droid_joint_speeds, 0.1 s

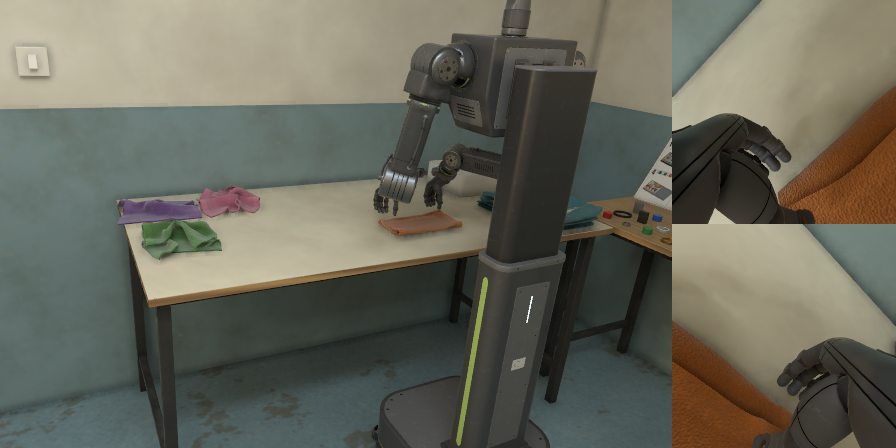R joints 1 13 -30 100 -3 -71 33, 418 -103 49, -17 0 -99, 99 0 -17, 46, tips 13 10 105, 17 69 105, 3 69 105, -10 69 102, -23 71 91. L joints 3 12 -35 98 -5 -72 38, 413 78 47, -18 0 -98, -98 0 18, 46, tips 12 -11 104, 18 -69 105, 3 -69 105, -10 -69 102, -24 -71 92. Torso joints 871. Base. Camera -1069 1045 658, 83 -43 -36, -44 -90 6

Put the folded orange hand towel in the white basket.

[0.03, 0.05, -0.05, 0.00, 0.02, 0.00, 0.06, 0.43, 0.000, 0.000, 0.000, 0.000, 0.000, 0.000, 0.000, 0.000, 0.000, 0.000, 0.000, 0.000, 0.000, 0.000, 0.000, 0.04, 0.04, -0.07, 0.00, 0.02, -0.01, 0.07, 0.43, 0.000, 0.000, 0.000, 0.000, 0.000, 0.000, 0.000, 0.000, 0.000, 0.000, 0.000, 0.000, 0.000, 0.000, 0.000, 0.001, 0.000, 0.000, 0.00]
